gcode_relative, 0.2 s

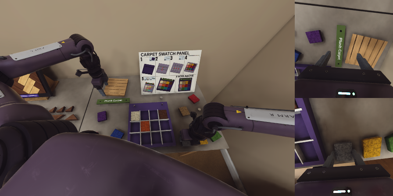R 324 -129 847, 0 0 -100, 38 -92 1, 54. L 411 444 941, 0 0 -100, 90 44 0, 85. Base. Head 22 55. Camera 122 29 1435, 54 21 -82, 37 -93 0

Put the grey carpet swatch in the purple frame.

T1 G91 G1 X-1.2 Y4.1 Z19.7 A0.3 B0.3 C0.0 S41.5
